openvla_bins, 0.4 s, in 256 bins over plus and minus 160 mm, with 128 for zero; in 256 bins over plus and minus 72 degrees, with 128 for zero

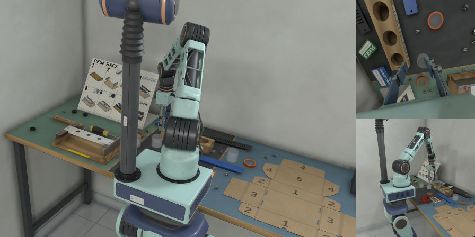R -64 27 1807, -5 88 48, -39 43 -82, 56. Base. Camera 962, 9 -89 -45

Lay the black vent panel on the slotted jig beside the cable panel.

176 127 139 127 127 129 104 128 128 128
